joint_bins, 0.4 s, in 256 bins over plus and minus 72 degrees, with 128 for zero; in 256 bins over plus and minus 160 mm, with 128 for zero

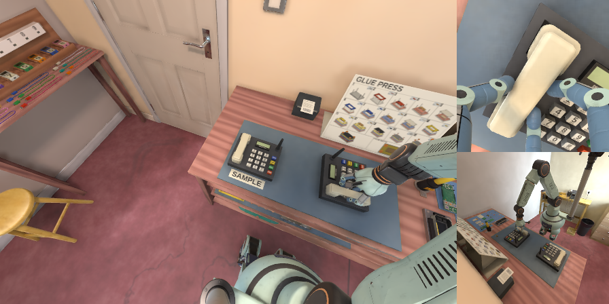R joints 19 26 119 4 30 -25, 376 -136 872, -4 0 -100, 100 6 -4, 38, tips 0 -32 147, 20 14 145, -21 14 145. Torso joints 276. Base. Camera 33 235 1508, 44 18 -88, 38 -92 0

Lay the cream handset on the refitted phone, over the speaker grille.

128 128 128 128 128 128 98 128 113 129 140 136 129 118 135 129 128 128 128 128
